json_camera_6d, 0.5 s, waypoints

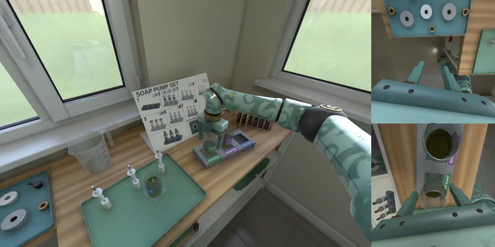R 102 75 648, 0 80 60, 74 40 -53, 78. L -495 239 223, -1 80 61, 91 -24 33, 46. Base. Head -24 37. Camera 551, 0 -80 -60
{"right": {"position": [0.102, 0.075, 0.648], "rotation": [0.668, -0.451, 0.592, 0.744, 0.401, -0.535], "gripper": 0.078}, "left": {"position": [-0.495, 0.239, 0.223], "rotation": [-0.404, -0.556, 0.727, 0.915, -0.239, 0.325], "gripper": 0.046}, "base": [0.000, 0.000, 0.000], "head": [-0.421, 0.648]}

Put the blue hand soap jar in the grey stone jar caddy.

{"right": {"position": [-0.032, 0.102, 0.526], "rotation": [0.813, -0.355, 0.462, 0.582, 0.487, -0.651], "gripper": 0.078}, "left": {"position": [-0.496, 0.239, 0.223], "rotation": [-0.404, -0.556, 0.727, 0.915, -0.239, 0.325], "gripper": 0.046}, "base": [0.000, 0.000, 0.000], "head": [-0.420, 0.648]}
